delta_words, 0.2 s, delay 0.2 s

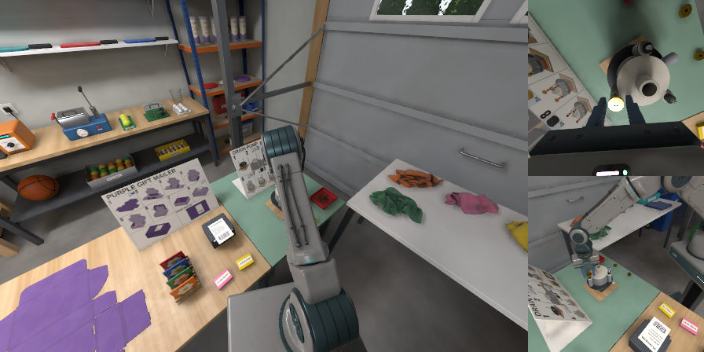R 73 670 684, 0 100 1, 20 1 -98, 34. Base. Camera 822, 0 68 73, 100 0 0

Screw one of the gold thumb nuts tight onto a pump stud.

R up 1 ccw 56 tipright 1 B500500500
